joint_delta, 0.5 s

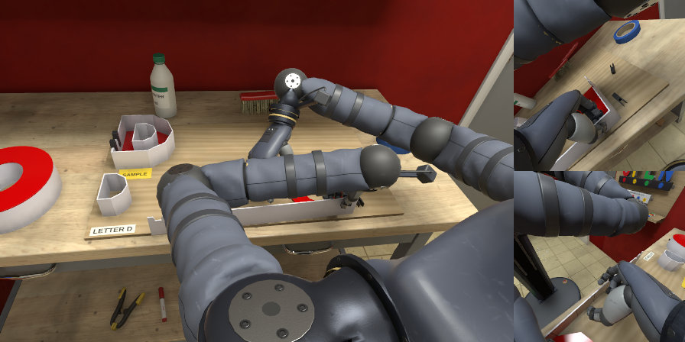R joints 71 7 -68 69 111 -96 -38, 431 54 96, -45 -18 -87, -37 93 -1, 30, tips 15 16 124, 15 78 125, 6 43 74, -10 40 66, -21 39 60. L joints 69 8 -84 119 35 -99 83, 400 -90 55, 0 0 -100, -95 30 0, 0, tips 16 -41 123, 21 -53 125, 4 -51 125, -13 -48 123, -27 -50 109. Torso joints 709. Base. Camera -5 281 587, 69 -27 -67, -31 -95 6

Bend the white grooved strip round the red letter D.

R493494500513498509516501t500500500i499500500m500500500l500500500 L500501500501500500500500t507456469i498527485m501515491r503508496l500501500 B500500500
